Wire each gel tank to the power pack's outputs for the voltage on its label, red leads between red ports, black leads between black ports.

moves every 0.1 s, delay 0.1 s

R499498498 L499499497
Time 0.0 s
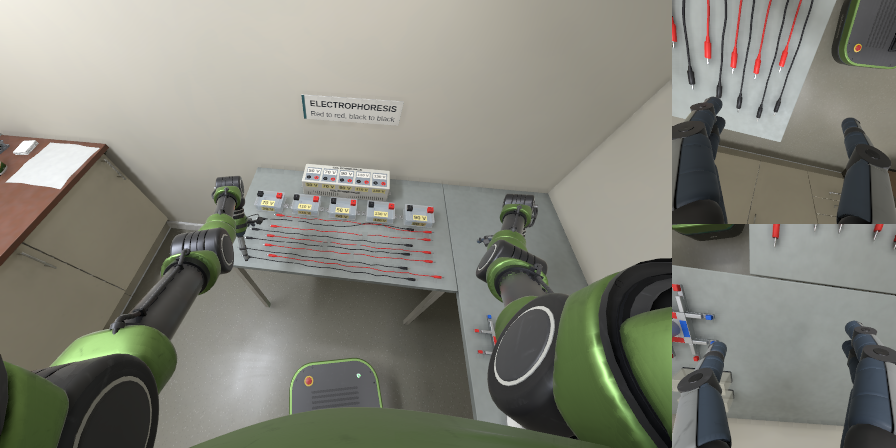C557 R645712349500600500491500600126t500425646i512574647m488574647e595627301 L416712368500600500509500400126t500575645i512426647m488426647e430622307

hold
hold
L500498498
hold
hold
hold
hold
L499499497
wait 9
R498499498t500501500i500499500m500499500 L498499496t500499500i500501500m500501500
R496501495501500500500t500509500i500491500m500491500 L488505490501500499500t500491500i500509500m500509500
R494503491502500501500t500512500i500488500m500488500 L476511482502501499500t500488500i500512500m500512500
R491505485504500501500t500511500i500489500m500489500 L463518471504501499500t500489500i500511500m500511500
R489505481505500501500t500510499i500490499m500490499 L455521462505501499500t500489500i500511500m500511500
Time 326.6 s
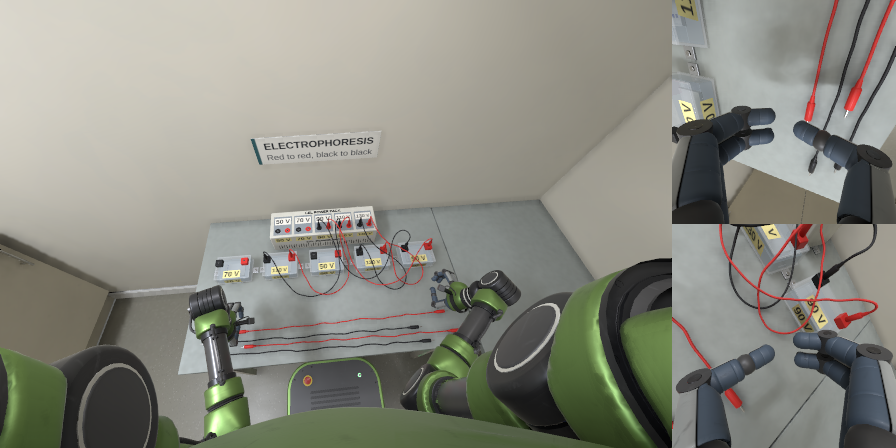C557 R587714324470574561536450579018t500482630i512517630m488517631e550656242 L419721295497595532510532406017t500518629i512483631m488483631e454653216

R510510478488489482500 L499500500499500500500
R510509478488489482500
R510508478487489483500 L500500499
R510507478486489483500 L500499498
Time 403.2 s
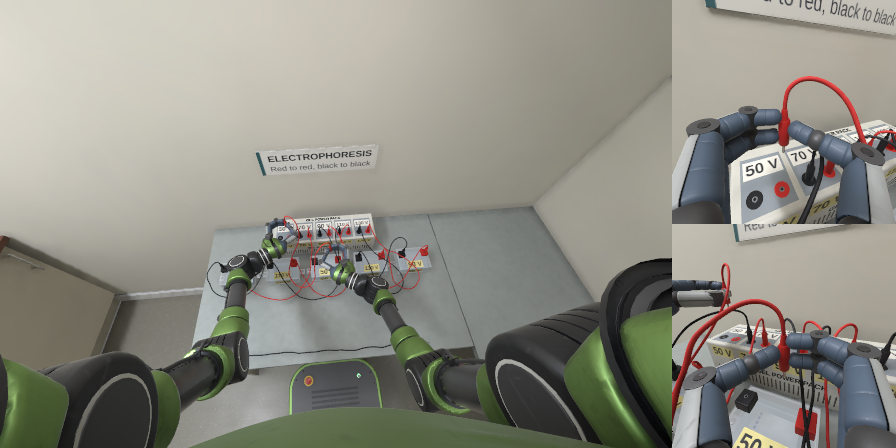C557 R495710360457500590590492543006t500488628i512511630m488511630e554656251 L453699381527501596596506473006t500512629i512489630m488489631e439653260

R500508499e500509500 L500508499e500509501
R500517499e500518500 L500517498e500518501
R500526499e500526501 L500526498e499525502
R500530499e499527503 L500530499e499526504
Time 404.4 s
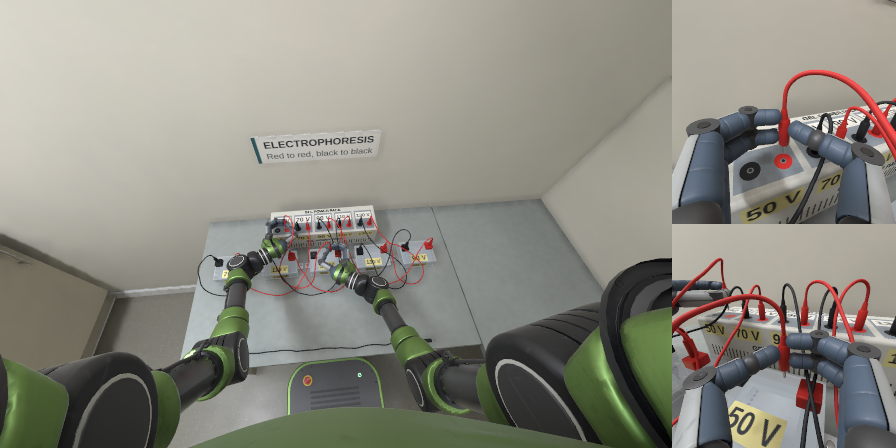C557 R495710360457500590590492543006t500488628i512511630m488511630e554656251 L453699381527501596596506473006t500512629i512489630m488489631e439653260

hold
R508499500
R515498500
R521498501
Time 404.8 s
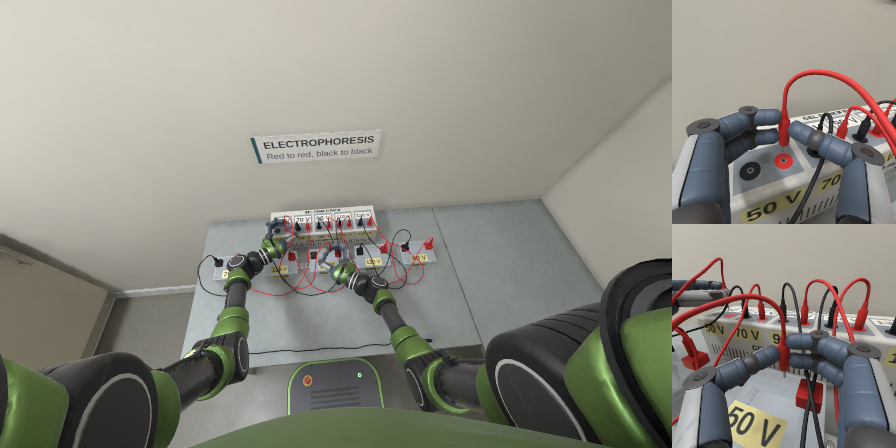C557 R496710360457500590590492543006t500488628i512511630m488511630e554656251 L453699381527501596596506473006t500512629i512489630m488489631e439653260

R521498501
R515499500
R508499500500501500500
hold
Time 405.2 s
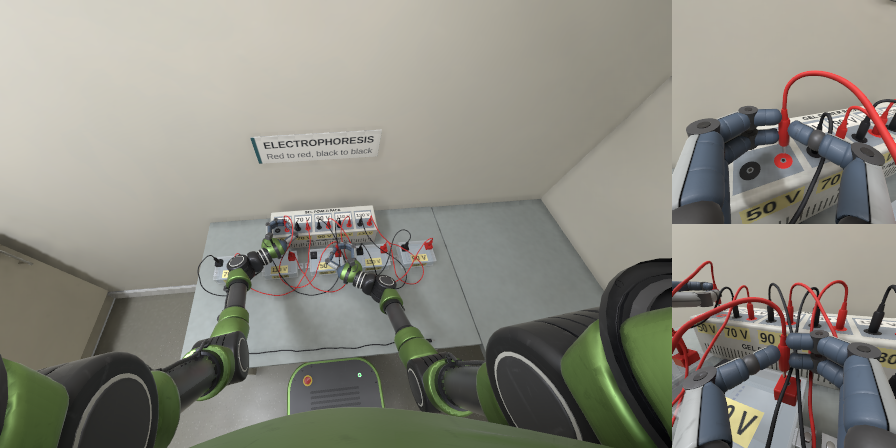C557 R502709361457500590590492543006t500488628i512511630m488511630e554656250 L453699381527501596596506473006t500512629i512489630m488489631e439653260

hold
hold
hold
hold
R494498498
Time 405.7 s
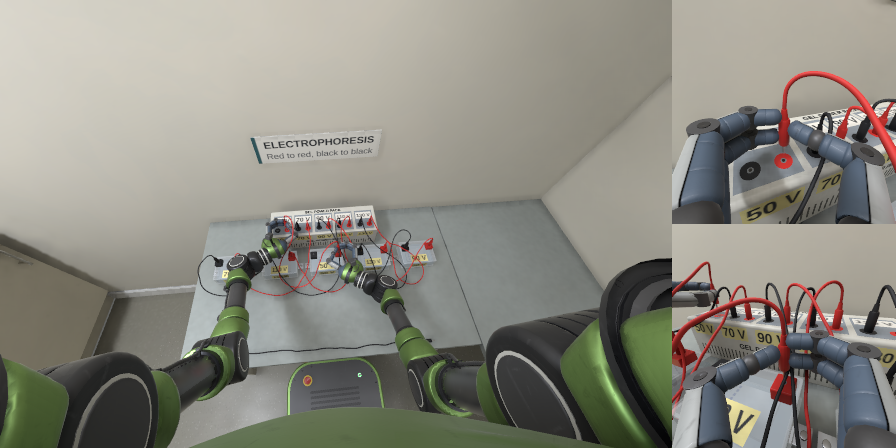C557 R503709361458500591590492542006t500488628i512511630m488511630e555656250 L453699381527501596596506473006t500512629i512489630m488489631e439653260

R488498497
R486501497
R490505498
R498506499
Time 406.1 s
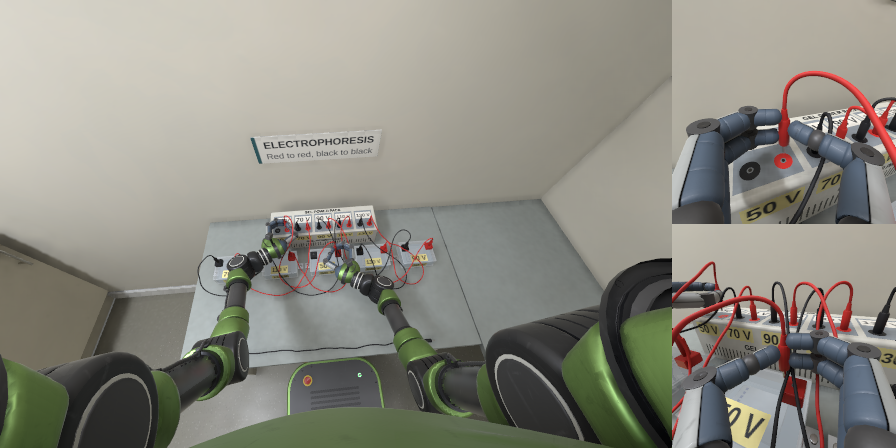C557 R499709360458500591590492542006t500488628i512511630m488511630e554656250 L453699381527501596596506473006t500512629i512489630m488489631e439653260

R505505500
R511502500
R512500500
R509499500
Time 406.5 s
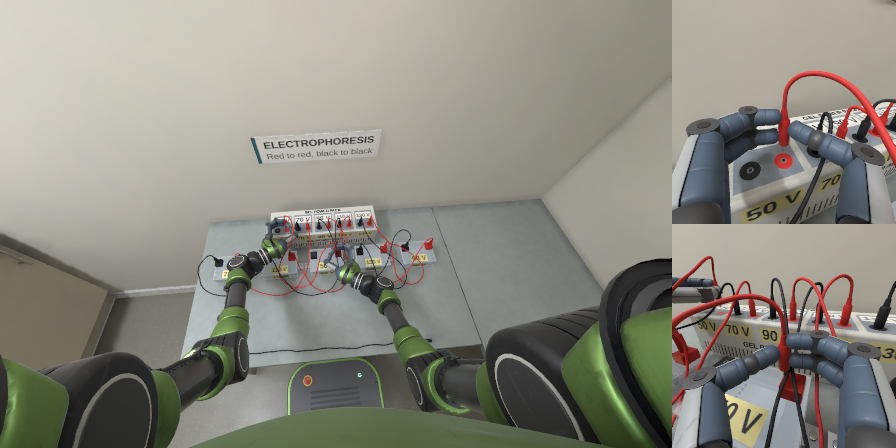C557 R501711361458500591590492542006t500488628i512511630m488511630e554656251 L453699381527501596596506473006t500512629i512489630m488489631e439653260

hold
hold
hold
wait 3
R499499492
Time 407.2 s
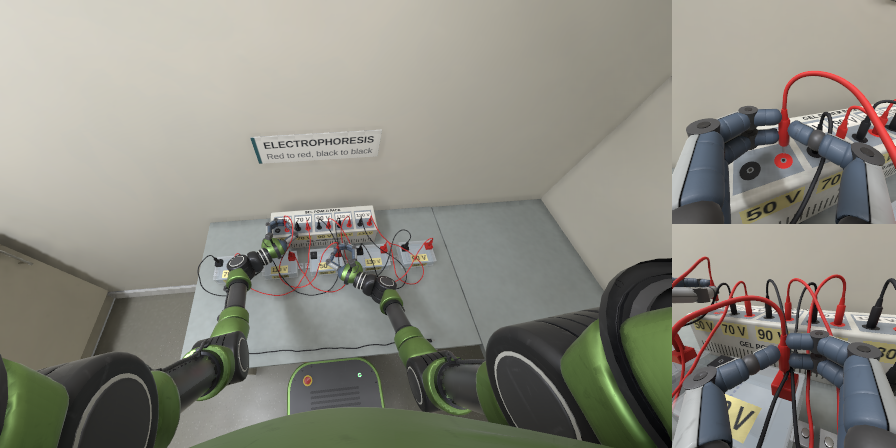C557 R502711361458500591590492542006t500488628i512511630m488511630e554656251 L453699381527501596596506473006t500512629i512489630m488489631e439653260

R498499486
R499501481
R502504481
R508505485
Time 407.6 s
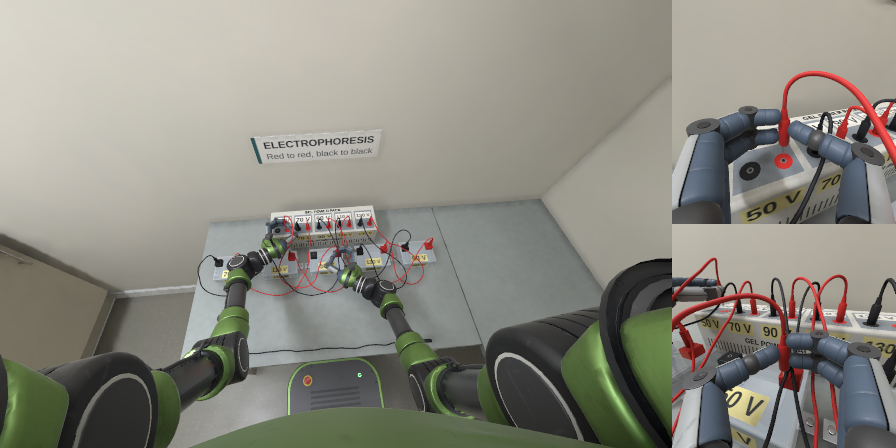C557 R502711357458500591590492542006t500488628i512511630m488511630e555656248 L453699381527501596596506473006t500512629i512489630m488489631e439653260

R513505489
R518503495
R521501498
R522500500
